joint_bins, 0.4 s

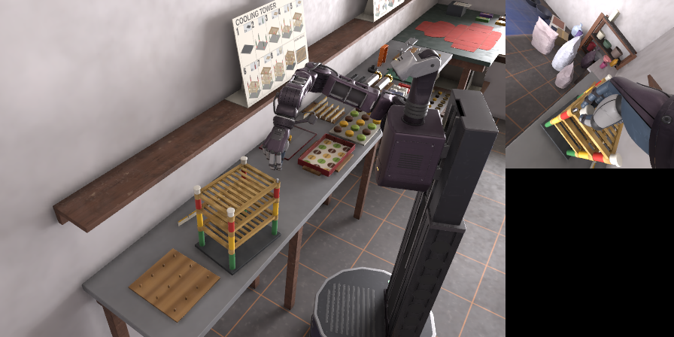R joints 106 10 -83 92 100 -63 12, 430 163 290, 0 -1 -100, 27 96 -1, 10, tips 12 26 104, 20 47 105, 5 50 105, -9 36 47, -18 35 43. Torso joints 640. Base. Camera 304 1209 1090, 15 -78 -61, -98 -20 1

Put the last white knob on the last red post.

122 125 125 127 122 133 129 0 128 128 128 128 128 128 128 128 128 128 128 128 128 128 128 128 128 128 128
